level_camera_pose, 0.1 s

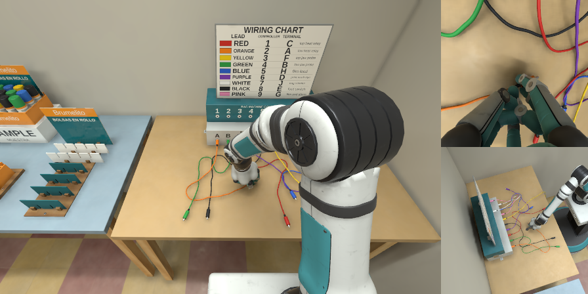R 114 701 494, 24 95 18, 80 -9 -59, 21, tips 0 25 107, 18 -7 152, 10 17 152, 4 -10 125, 23 9 79. Base. Head 0 45. Camera 1557, 0 71 71, 100 0 0
R529675374524595518580491441021t500500500i500500500m500500500r500500500l500500500 B500500500 E500500

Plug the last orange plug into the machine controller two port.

R529674374523596518580492441024t500503493i494507497m500491497r507494489l497498513
